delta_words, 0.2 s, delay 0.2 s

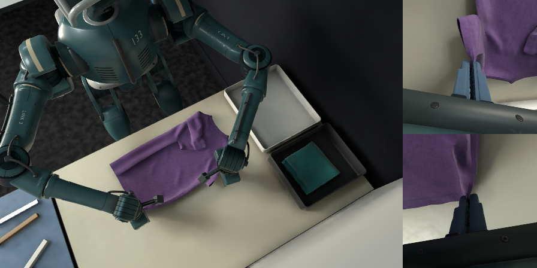R -235 1004 155, -6 99 11, 54 13 -83, 3. L 50 951 276, -7 99 12, -29 -13 95, 4. Base. Camera 1807, -2 92 40, 100 2 0

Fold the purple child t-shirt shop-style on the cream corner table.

R left 8 up 8 away 12 tipnear 2 tipright 1 close 3 L left 20 up 22 away 32 ccw 8 tipright 1 close 4 B500500500
